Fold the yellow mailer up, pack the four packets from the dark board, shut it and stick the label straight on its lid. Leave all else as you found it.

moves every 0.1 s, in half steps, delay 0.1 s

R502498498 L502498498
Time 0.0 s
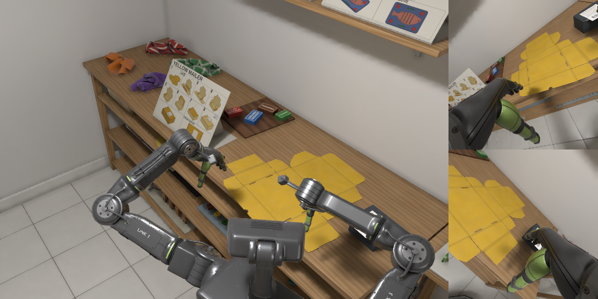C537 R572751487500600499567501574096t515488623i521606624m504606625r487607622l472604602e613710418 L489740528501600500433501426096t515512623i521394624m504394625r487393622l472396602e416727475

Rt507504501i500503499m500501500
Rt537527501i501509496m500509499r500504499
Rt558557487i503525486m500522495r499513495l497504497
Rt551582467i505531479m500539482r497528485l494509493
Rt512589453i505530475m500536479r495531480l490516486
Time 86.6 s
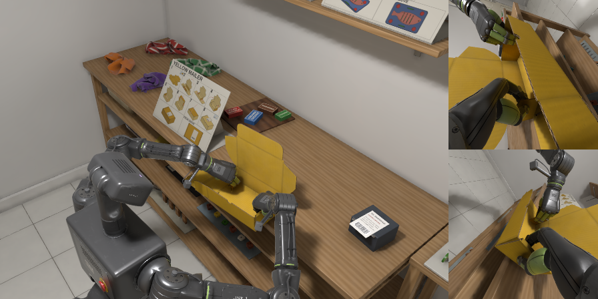C537 R535782520523594526433495574004t516541622i523560625m509561625r490543556l478542551e538768425 L507781568537577552416503554000t518455621i525443625m509446623r490457556l478458551e399751582

R498512503487498490500t501505499i499497499m498493497
R499514502490500490500t502504499i500498499m500494497 Li496513495m499515492
R499516502t501503499i500499499m500495498
R500520500497500498500t502503499m500496498 Lm500513493
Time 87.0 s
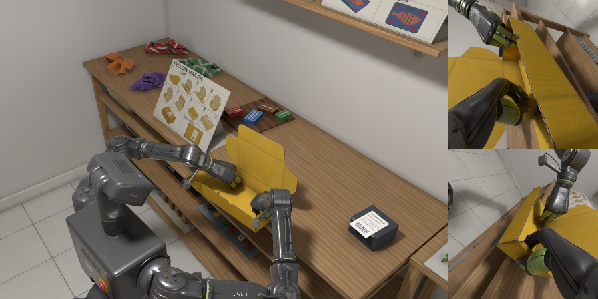C537 R535784521529593520432505573007t515538623i523560624m506559624r490544556l478542551e538766428 L506782568536577552416503554000t517455621i525442625m502446623r490457556l478458551e399751582

R501522498t501502499i500500501m500498499r500499500 Li496514494m503510495
R501518498497502500500r500499501l501499501
Rt501502499m500498500r500499502l501499502 Li497515493m502512494
Rm500498500r500499503 Li497516493m500515491
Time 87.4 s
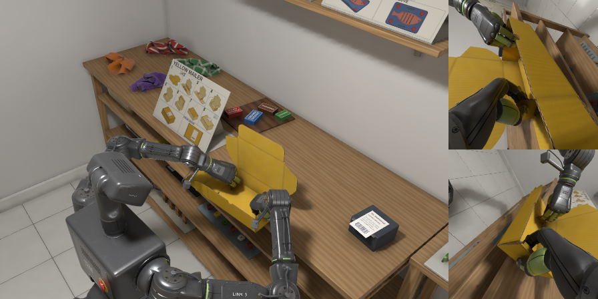C537 R535785521530593520433506574009t515537623i523561626m506560624r490543555l478541551e538767428 L506782568536577552416503554000t517455620i524442625m506445623r490457556l478458551e399751582

Ri500500499l501499502
Rt501503500r500499503 Li496514494m501514492
Rm500498500r500499504 Li497515494m504509496
Rl500500501
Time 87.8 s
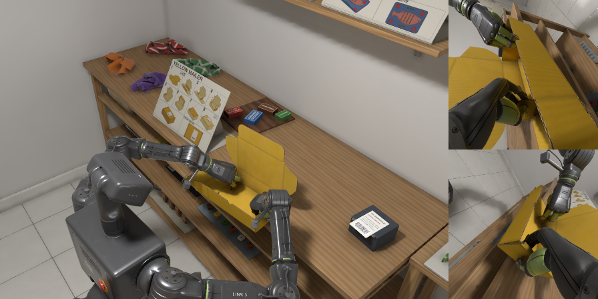C537 R535785521530593520433506574009t515536624i523561625m506560624r490542556l479540553e538767428 L506782568536577552416503554000t516455620i524442625m502445623r490457556l478458551e399751582

R504520498i500499500m500499500 Lm502512494
R504524498l500500501 Lt503475486i496514494m500515492
R504526498
R504528498t500503499 Lm498517490
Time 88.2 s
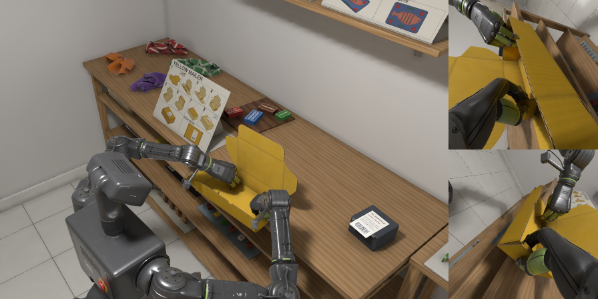C537 R535785521531593520433506574009t515537624i523561625m507560625r490542557l478540554e538767428 L506781568536577553416503554000t518455621i525442625m508445623r490457556l478458551e399751582

R504530498 Lm496519488
hold
Lm498517490
Li497514494m500515492
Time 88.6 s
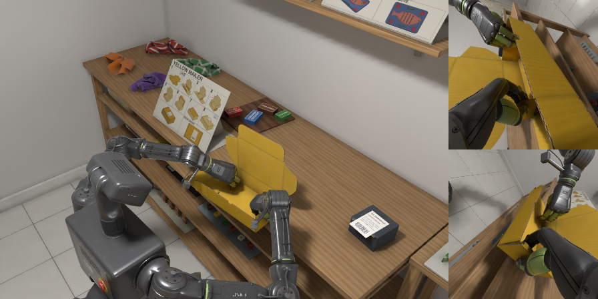C537 R535785521531593521433506574009t515536624i523561625m507560625r490542556l478540554e538767428 L506782568536577552416503554000t517455621i525442625m505445623r490457556l478458551e399751582

Rt500502499r500500502
R504512498t500501500
R502490497496500505500t500499500i500501500m500501500r500500501 Lm501513493
R504482498501500506500t500497500i500503500m500503500
R504484498504500505500t500495500i500504500m500504500
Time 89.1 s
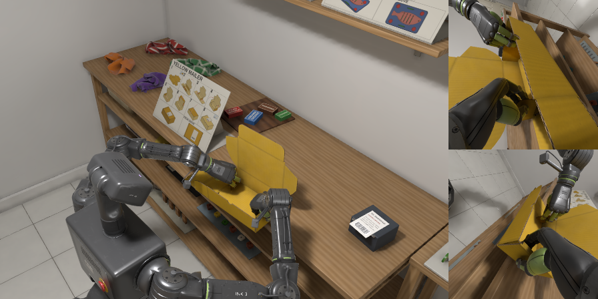C537 R535783521529594519433506574012t515536624i524563625m507562625r490542557l478540554e538766428 L506782568536577552416503554000t517455620i525442625m504445623r490457556l478458551e399751582

R501492498t500489500i500509499m500509499r500498503l500500502
Ri500510499m500509499r500498504
Rt500492500i500508499m499507499r500497504l500500503
Ri500505500r500500505
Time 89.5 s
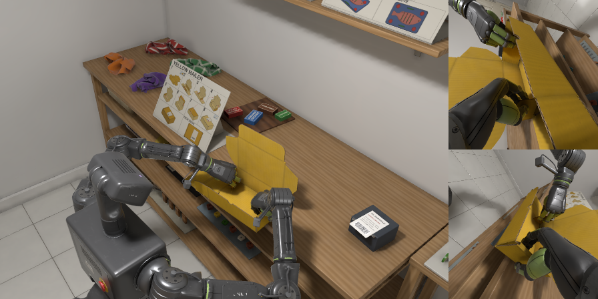C537 R535782521527594521433503574034t515525624i524575624m507573625r490540561l478540556e539766428 L506782568536577552416503554000t517455620i525442625m504445623r490457556l478458551e399751582

Ri500502501m500499501r500500504
Ri500500501m500497501l501500501
Rr500500502
Ri500497500m500497500
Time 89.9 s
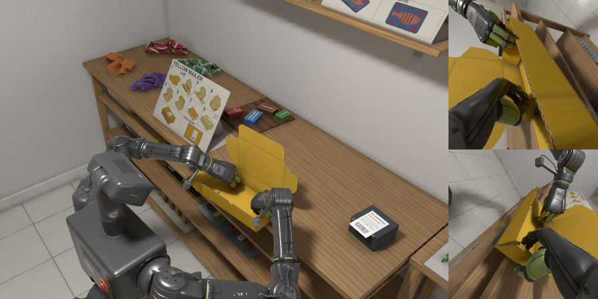C537 R535782521527594521433503574037t515523624i524576625m506573625r490540565l478540558e539766428 L506782568536577552416503554000t517455620i525442625m504445623r490457556l478458551e399751582

Ri500496500m500497500l500499501
R504502505495500496500t500503500i500495500m500499500l500499502
R508504519487498487500i500498500
R510504526485498483500t501506499i500497500m500496499l501500500
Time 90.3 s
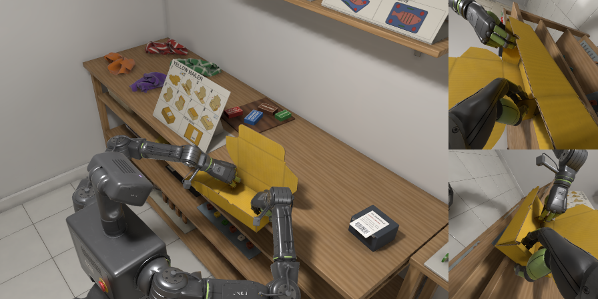C537 R536782521529594518432507573033t515524624i524573625m506572626r490540566l478539559e539766429 L506782568536577552416503554000t517455620i525442625m504445623r490457556l478458551e399751582

R507502518490500490500t502518495i499491498m500489496r500500497l501500498
R502500504t502519494i499490498m500489496
Rt501512497m500492498r500500497l500500497 Lm501514492
Rt501510497i499495499m500494499r500500497
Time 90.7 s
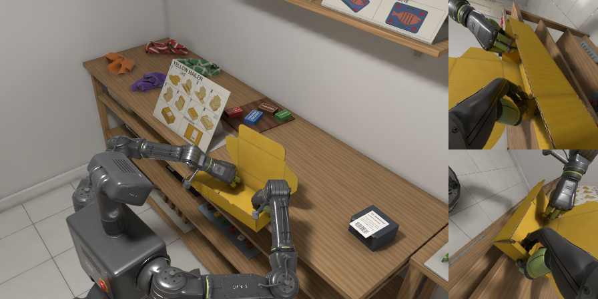C537 R538783524535593513433516572015t516535622i523566624m506564623r490540563l479539557e538763435 L506782568536577552416503554000t517455620i525442625m504445623r490457556l478458551e399751582

Rt501510497i500495499m500494499l500500498
R499500502498500499500t501513496i500494499m499492498r500501498l500501498
R500502500495500496500t501514496i500494499
R500504500494500495500t501516495i499493499m499491497r500501499
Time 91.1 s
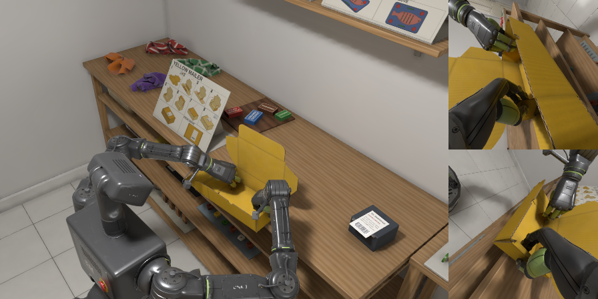C537 R538783524536593512433516572012t516536622i523564624m506562624r490540561l479540555e538763435 L506782568536577552416503554000t517455620i525442625m504445623r490457556l478458551e399751582

Rt502517494i499493498m500491497r499501499l500500499
Rt502517494i499492498m500490497
R499502502500500500500t502519493i499492498m500490496r500501499
Rt502520492i499492498m499489496r500501499
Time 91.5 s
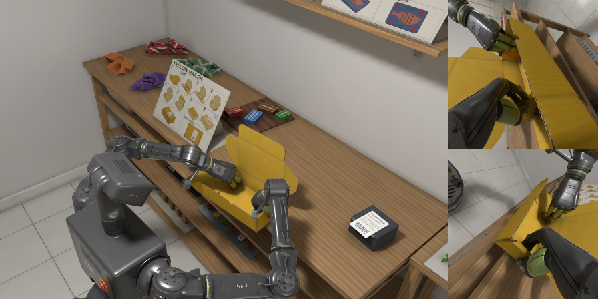C537 R538783523537592510433519572008t516538622i523561624m506560624r490541560l478540554e538762436 L506782568536577552416503554000t517455620i525442625m504445623r490457556l478458551e399751582

Rt502522491i499491497m499488495
R500500500505500504500t503523490i499490497m499487495r500500499l500501499
R501498498510500510500t503524489m500487494
R504496498515500514500t503525488i499489496m500486493r500500499e502510474
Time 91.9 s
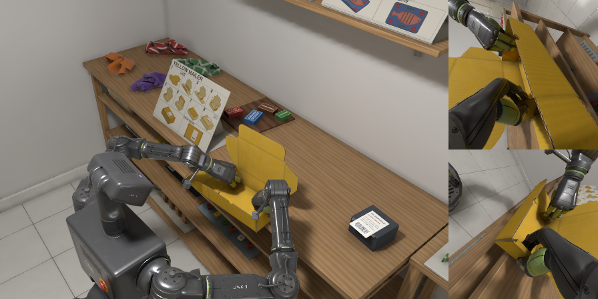C537 R538783523536593512433516572005t515540622i523560624m505560625r490542559l478541553e538763435 L506782568536577552416503554000t517455620i525442625m504445623r490457556l478458551e399751582

R504496498516500515500t504525488i498488496m500484492
R502492497518500516500
R502490497519500517500t504526487i498487495m498482491r500501499l501500499
R501492498513500513500t504527487i498486495m497480490
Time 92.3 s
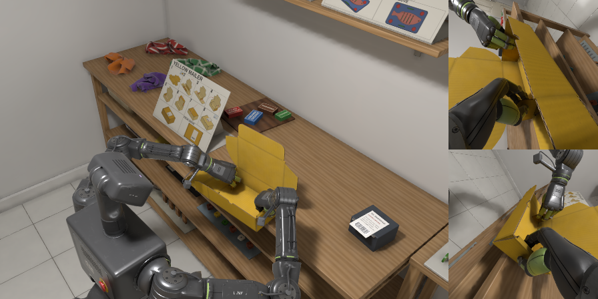C537 R538782523524594524432499573004t515541622i523560625m508560625r490542558l478541553e539766429 L506782568536577552416503554000t517455620i525442625m504445623r490457556l478458551e399751582

R500496500506500505500t504527486i498485494m499479489
Rt506528486m500478488r500500499
Rt504529485i497484493m496478487
Rt506530484m501477487l500500499
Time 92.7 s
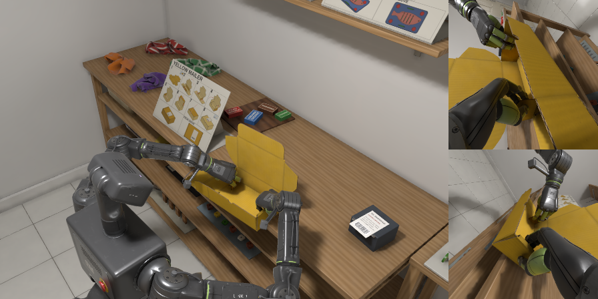C537 R538782523521594528432493573003t514542622i524559625m504560626r490543557l479541552e538768427 L506782568536577552416503554000t517455620i525442625m504445623r490457556l478458551e399751582

Rt506529484m500479488
R497500500497500498500t505522489i497488495m500482490r500501499l500501499
R497502500492500494500t504515494i498492497m499485493
R497508500489500489500t502511496i498494498m496488494
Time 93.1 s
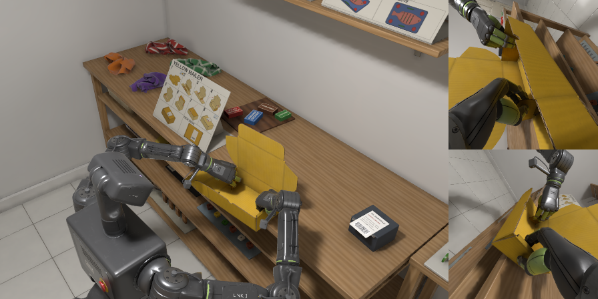C537 R538783523522594527432495573003t516542622i524560625m510560626r490543556l478542551e538768427 L506782568536577552416503554000t517455620i525442625m504445623r490457556l478458551e399751582

R498512503487500487500t501508497i499496498m496489494
R499518502490500490500t501507498i499497499m498490495 L498514503
R502526501494502495500t502506498i499498499m499491496
R503530500t502506498i500499500m499493497
